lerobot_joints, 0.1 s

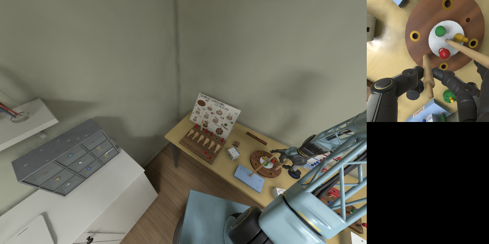R joints 41 42 4 111 0 24 -57, 558 -373 919, 6 1 -100, 95 32 6, 11, tips 0 -18 175, 30 95 176, 0 16 178, -30 95 176. Torso joints 608. Base. Camera 17 223 1759, 66 17 -73, 25 -97 0
{"j1.pos": 41.3, "j2.pos": 42.3, "j3.pos": 4.1, "j4.pos": 111.4, "j5.pos": 0.1, "j6.pos": 24.1, "j7.pos": -56.9, "grip.pos": 7, "thumb_x.pos": 0.0, "thumb_y.pos": -18.4, "thumb_z.pos": 175.1, "index_x.pos": 30.3, "index_y.pos": 95.2, "index_z.pos": 175.9, "middle_x.pos": 0.0, "middle_y.pos": 16.1, "middle_z.pos": 177.7, "ring_x.pos": -30.3, "ring_y.pos": 94.6, "ring_z.pos": 176.1, "t1.pos": 608.0, "forward.pos": 0.0, "left.pos": 0.0, "turn_left.pos": 0.0}

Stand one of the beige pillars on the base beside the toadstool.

{"j1.pos": 41.3, "j2.pos": 42.3, "j3.pos": 4.1, "j4.pos": 111.5, "j5.pos": 0.1, "j6.pos": 23.9, "j7.pos": -56.9, "grip.pos": 8, "thumb_x.pos": 0.0, "thumb_y.pos": -19.4, "thumb_z.pos": 175.1, "index_x.pos": 30.3, "index_y.pos": 94.8, "index_z.pos": 176.1, "middle_x.pos": 0.0, "middle_y.pos": 17.3, "middle_z.pos": 177.8, "ring_x.pos": -30.3, "ring_y.pos": 94.5, "ring_z.pos": 176.2, "t1.pos": 608.0, "forward.pos": 0.0, "left.pos": 0.0, "turn_left.pos": 0.0}
